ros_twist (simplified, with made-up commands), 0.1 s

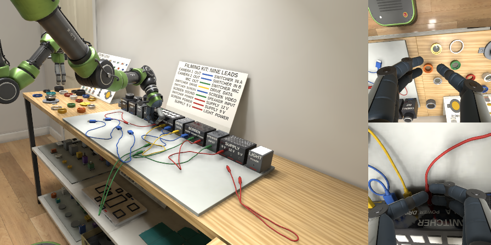R 631 -69 29, 4 -12 -99, 9 99 -12, 2, tips 0 -11 127, 12 8 131, -12 10 131. L 371 371 176, 0 0 -100, 18 98 0, 24, tips 0 21 146, 12 -19 147, -12 -20 147. Base. Camera -102 -966 447, 68 66 -33, 71 -70 7

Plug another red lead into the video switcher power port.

right_twist: {linear: {x: 0.000, y: 0.000, z: 0.000}, angular: {x: 0.00, y: 0.00, z: 0.00}}
right_gripper: {position: 0.009}
right_thumb: {thumb_x: 0.000, thumb_y: -0.015, thumb_z: 0.000}
right_index: {index_x: 0.000, index_y: 0.016, index_z: 0.001}
right_middle: {middle_x: 0.000, middle_y: 0.017, middle_z: 0.002}
left_twist: {linear: {x: 0.000, y: 0.000, z: 0.000}, angular: {x: 0.00, y: 0.00, z: 0.00}}
left_gripper: {position: 0.024}
left_thumb: {thumb_x: 0.000, thumb_y: 0.000, thumb_z: 0.000}
left_index: {index_x: 0.000, index_y: 0.000, index_z: 0.000}
left_middle: {middle_x: 0.000, middle_y: 0.000, middle_z: 0.000}
cmd_vel: {linear: {x: 0.000, y: 0.000}, angular: {z: 0.00}}
